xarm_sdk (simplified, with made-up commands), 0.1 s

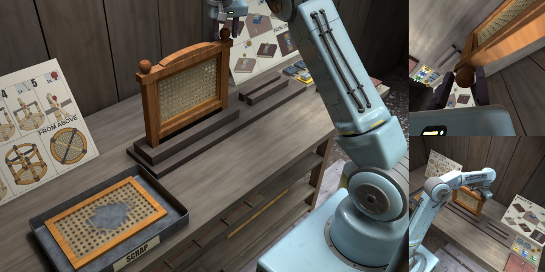R 646 -110 309, 0 1 -100, 45 89 1, 43. Base. Camera -98 618 779, 58 -52 -63, -67 -74 0
arm.set_servo_cartesian([645.7, -110.4, 309.1, 179.5, -0.1, 153.2])
arm.set_gripper_position(507)
base.move(0.0, 0.0, 0.0)

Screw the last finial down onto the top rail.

arm.set_servo_cartesian([636.5, -108.7, 309.1, 179.5, -0.1, 181.7])
base.move(-0.1, 0.0, 0.0)
